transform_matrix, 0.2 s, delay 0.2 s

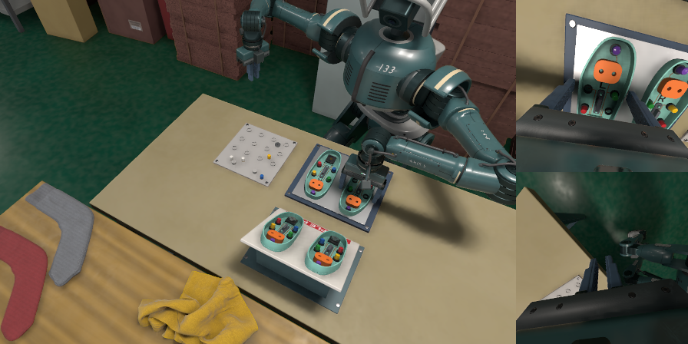R 321 -338 117, -1 0 -100, -100 -2 1, 15. L 341 228 37, 2 1 -100, 40 -92 0, 94. Base. Camera 948 561 897, -37 -52 -77, -81 59 -1
right matrix: 0.021 -1.000 -0.007 0.321 -1.000 -0.021 0.004 -0.338 -0.004 0.007 -1.000 0.117; gripper: 0.015
left matrix: 0.917 0.399 0.021 0.341 0.399 -0.917 0.009 0.228 0.023 0.001 -1.000 0.037; gripper: 0.094
base: 0.000 0.000 0.000

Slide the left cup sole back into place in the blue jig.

right matrix: 0.021 -1.000 -0.007 0.320 -1.000 -0.021 0.004 -0.338 -0.004 0.007 -1.000 0.117
left matrix: 0.913 0.407 0.021 0.341 0.407 -0.913 0.009 0.228 0.023 0.001 -1.000 0.037; gripper: 0.069
